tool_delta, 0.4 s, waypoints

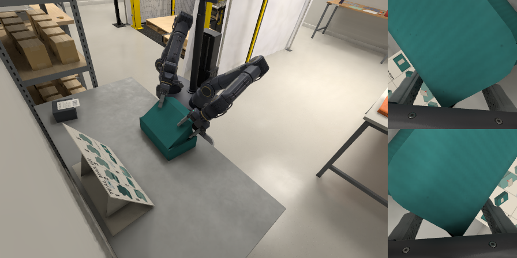R -119 742 945, -19 74 -64, 8 -64 -76, 79. L 31 742 761, -67 74 -8, 73 64 -24, 79. Base. Camera 885, 7 69 72, 99 -10 0

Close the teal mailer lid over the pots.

R493489497500500500501 L492507466500500500499 B500500501
